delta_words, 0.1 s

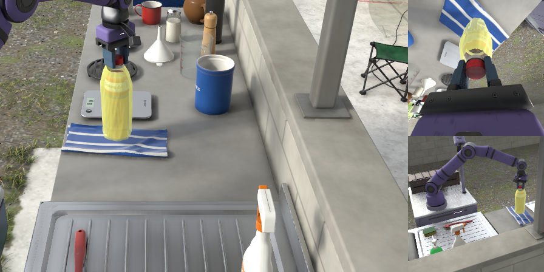R -193 723 1490, 0 100 0, -68 0 -73, 33. Camera 977, 4 54 84, 100 -7 0

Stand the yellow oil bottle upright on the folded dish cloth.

R left 4 up 1 away 2 tipaway 0 close 10
